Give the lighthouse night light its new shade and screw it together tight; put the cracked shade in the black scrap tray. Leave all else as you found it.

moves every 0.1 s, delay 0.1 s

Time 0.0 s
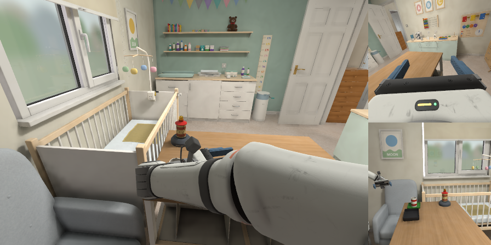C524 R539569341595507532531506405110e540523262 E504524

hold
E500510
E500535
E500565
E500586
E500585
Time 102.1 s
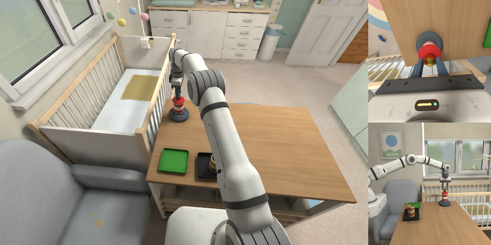C549 R491656440499600499497499400033e517576353 E504549

R499499499500440500500
R500500500500440501500
R500500500500440501500
R501500500500440500500
R500499500500444500467
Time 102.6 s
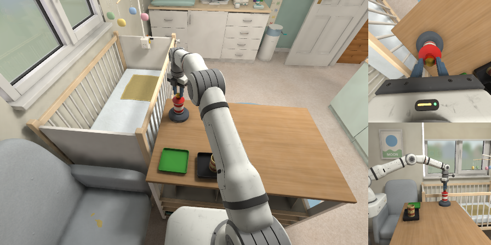C549 R491656440500600499593500462033e517576353 E504549

R500499500500466500500
R500500499500494500500
R500500499500525500500
R501500500500548500500
R500500500500559500500
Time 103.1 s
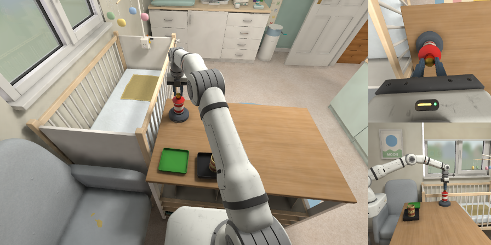C549 R491656440500600499599500487026e517576353 E504549

R500500500500561500500
R500500500500561499500
R500500500500560499500
R500500500500560499500
R500500500500561500500
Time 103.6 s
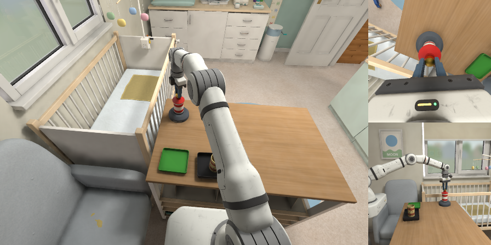C549 R491656440500600500524500403026e517576353 E504549

R499500501500561500500
R499500501499560500500
R500500501500560500500
R500500501500561500500
R500500501500561500500
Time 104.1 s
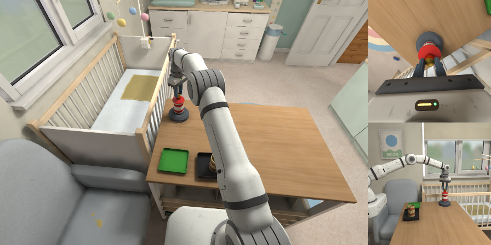C549 R491656440500600499431499428026e517576353 E504549

R500500501500560500500
R500500501500560499500
R500500501500561499500
R501500502500561500500
R501500501500560500500
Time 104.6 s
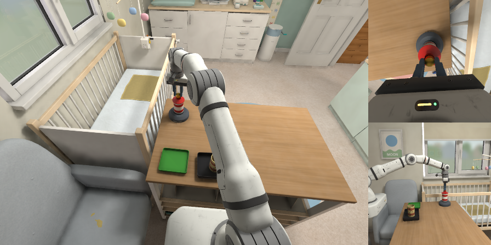C549 R490656439500600499405500530026e517576353 E504549

R501500501500560499500
R501500501500561499500
R502500501500561499500
R502500501500561499500
R502500501500560499500
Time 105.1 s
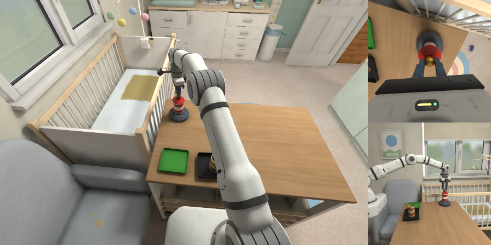C549 R490656440499600499485500599026e517576353 E504549

R502500501500560499500
R502500500499561499500
R502500500499557499500
R502500500500536500500
R501500500500513500500
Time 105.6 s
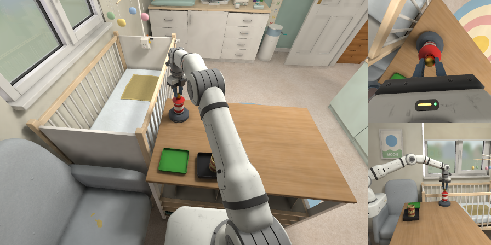C549 R490656440500600499581501559026e517576353 E504549

hold
hold
R501500500500498500510
R501500500500492500507
R501500500500472500500
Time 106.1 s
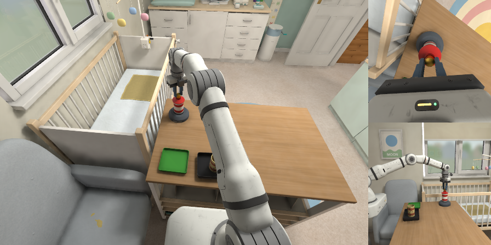C549 R491656440499600500587501550029e517576353 E504549

R500500499500451500500
R500500499500441500500
R500500500500440500500
R500500500500440500500
R500500500500440501500
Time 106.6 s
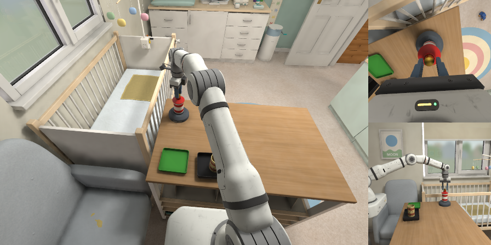C549 R491656440500600499511501599033e517576353 E504549

R500499499500440501500
R500499500500439501500
R499500500500439500500
R500500500500440500500
R500500499500440500500
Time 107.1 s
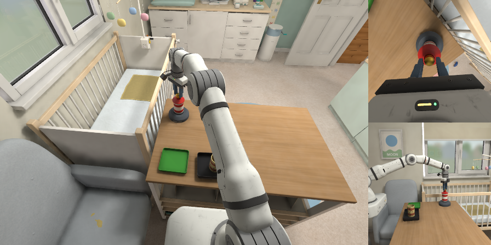C549 R491656440500600499416500554033e517576353 E504549

R500499499500440501500
R500500500500439501500
R500500500500439500500
R500500500500440500500
R500499500500440501500
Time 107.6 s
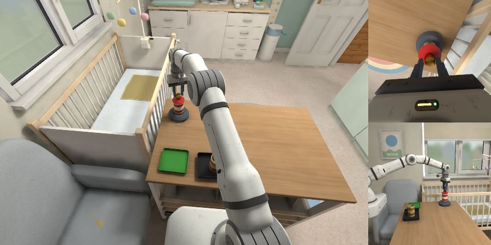C549 R491656440500600499414499449033e517577353 E504549

R501500500500439501500
R500500500501439500500
R500500499501440500500
R500499499500440500500
R500500500500440501500
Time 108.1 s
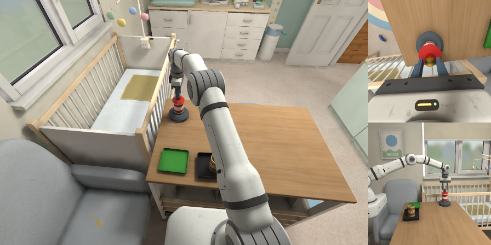C549 R491656440500600500508500400033e517576353 E504549

R500500500500439501500
R500500500500439500500
R500499500500440500500
R500500500500440501500
R500500500501444501467
